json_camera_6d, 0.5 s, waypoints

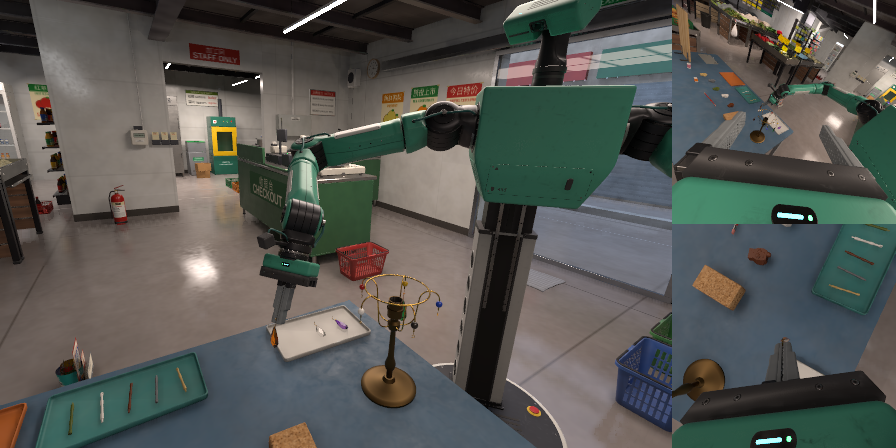R -115 189 657, -21 97 -13, -92 -15 36, 1. L 499 -158 345, -90 11 43, 33 -49 81, 110. Camera 496, 3 -96 -28
{"right": {"position": [-0.115, 0.189, 0.657], "rotation": [-0.334, -0.198, -0.922, -0.919, -0.148, 0.365], "gripper": 0.001}, "left": {"position": [0.499, -0.158, 0.345], "rotation": [-0.300, -0.866, -0.401, 0.328, -0.488, 0.809], "gripper": 0.110}}

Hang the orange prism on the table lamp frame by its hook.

{"right": {"position": [-0.095, 0.186, 0.616], "rotation": [0.381, -0.280, -0.881, -0.908, 0.065, -0.414], "gripper": 0.000}, "left": {"position": [0.499, -0.158, 0.344], "rotation": [-0.299, -0.866, -0.401, 0.328, -0.487, 0.809], "gripper": 0.110}}
